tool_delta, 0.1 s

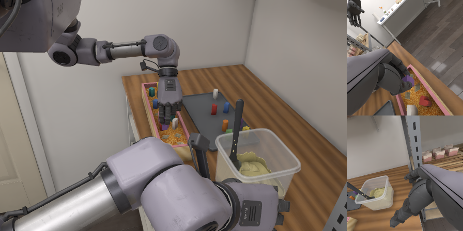R 127 401 360, 2 68 73, 99 7 -9, 96, tips 15 -12 123, 26 105 124, 5 106 125, -16 106 122, -40 102 103. L -17 568 819, 0 100 1, -8 -1 100, 12, tips 15 -32 124, 22 -59 125, 5 -58 126, -12 -42 56, -28 -39 51. Base. Camera 698, 1 56 83, 100 -3 0

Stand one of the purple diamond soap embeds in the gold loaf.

R500500499t500500500 L500500518499500501488t501488497i500505498m500506498r500500500l500500501 B500500500
